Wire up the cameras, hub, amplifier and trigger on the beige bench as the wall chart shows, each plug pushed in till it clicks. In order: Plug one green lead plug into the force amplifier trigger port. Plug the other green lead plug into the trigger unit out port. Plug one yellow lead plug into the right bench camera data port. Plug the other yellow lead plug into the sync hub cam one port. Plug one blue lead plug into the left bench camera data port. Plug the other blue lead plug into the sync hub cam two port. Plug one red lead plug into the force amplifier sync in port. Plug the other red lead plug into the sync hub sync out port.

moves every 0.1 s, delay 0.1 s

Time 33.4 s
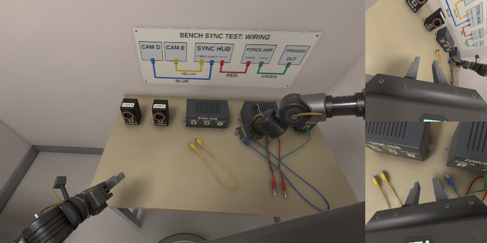C551 R558664366483588545592497539032e621570325 L448646309540550577577436502032e361613227

R439508498495491498500e446506534
R440508498495492498500e445506530
R440508499496492499500e446506525
R440509497496492499500e445506521
R445507498497492499500
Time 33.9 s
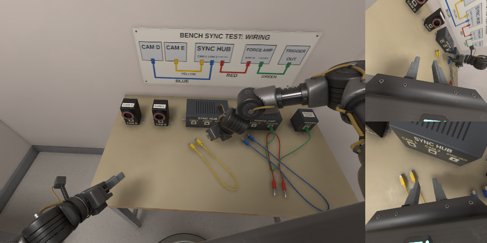C551 R528669366479591536585499552032e594574339 L448646309540550577576435502032e361612227

R453505498497493499500
R466504499498495499500
R482502499499497500500
R494501499
hold
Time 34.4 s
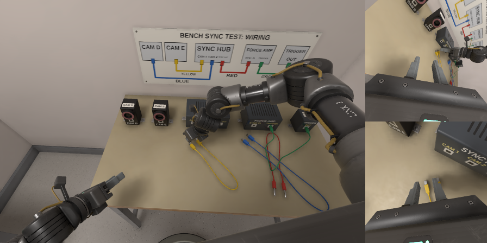C551 R510671365478593530580500560032e580576342 L448646309540550577576435502032e361613227

R500500500500500500500
hold
hold
R499508501
R498516501500499500500
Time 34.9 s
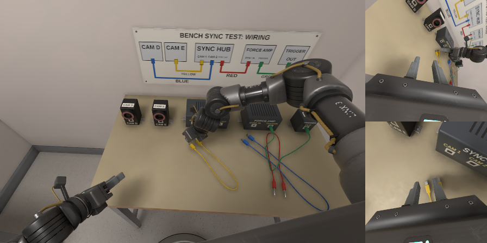C551 R509671365478593530580500560032e580576342 L448646309540550577576435502032e361612227

R498521501
R497520502500499500500
R498520501500499500500
R498516501
R499511500500499500500
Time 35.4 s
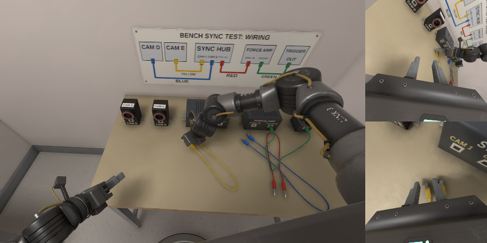C551 R508681366477593529579500561032e577583340 L448646309540550577576435502032e361613227

R499506500
hold
hold
R500500500
R500500500500500500468
hold
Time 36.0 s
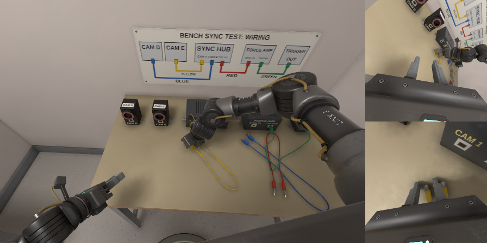C551 R508684366477593529579500562032e576584340 L448646309540550577576435502032e361613227

hold
hold
hold
hold
hold
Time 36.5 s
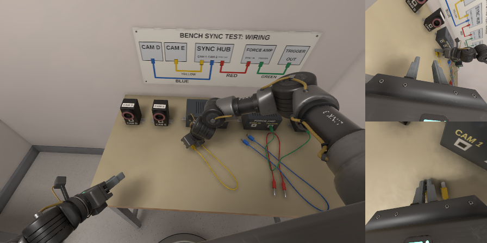C551 R508684366477593529579500562007e576584340 L448646309540550577576435502032e361613227

hold
R499484499500500501500
R496469497500501502500
R486461492498504506500
R477465485496508510500
R470473482494510513500e501496501
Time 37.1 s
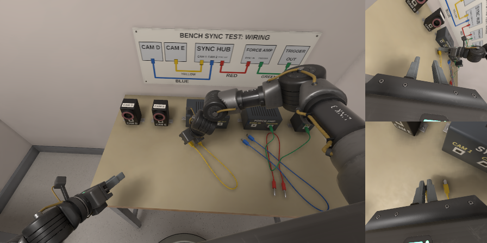C551 R503671363471591529582508557007e579579342 L448646309540550577576435502032e361613227

R466481480494511515500e500504499
R465487479494511516500e499509498
R466488479495511516500 L500500500
R466488480495511516500
R467489480494510515500
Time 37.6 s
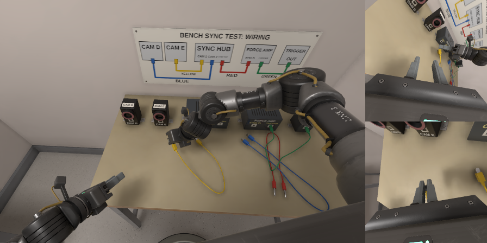C551 R486662352453584527585535539007e578583340 L448646309540550577576435502032e361612227

R466490480494510516500
R467492481495511516500
R467494480495511516500
R467494480495511515500 L501501501
R467495480494511515500 L504505508
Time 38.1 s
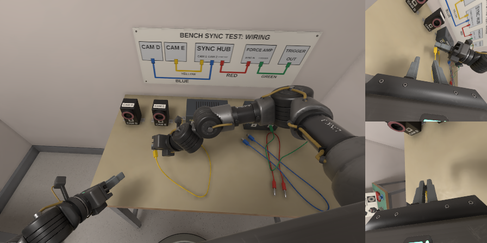C551 R468659342437572530578560518007e574595336 L448646310540550577576436502032e361613227

R467495481495511516500e488527487 L508510516
R470496483495510515500e489526486 L510513520
R476497486496508512500 L510512518
R486498491 L507508512
L503504506
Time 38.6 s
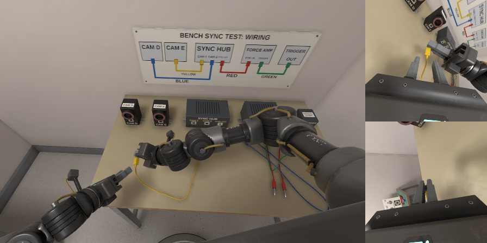C551 R455657335428560535565576502007e569607330 L452652317540550577576435502032e366618233

R500499499500500501500
hold
hold
hold
L505505509500501501500
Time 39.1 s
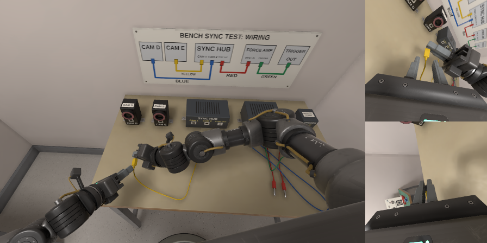C551 R455657335428560535564577501007e569607330 L452652318540550577576435502032e366618234

L509510517
L511513522
L509512519
L506508513
L503504506
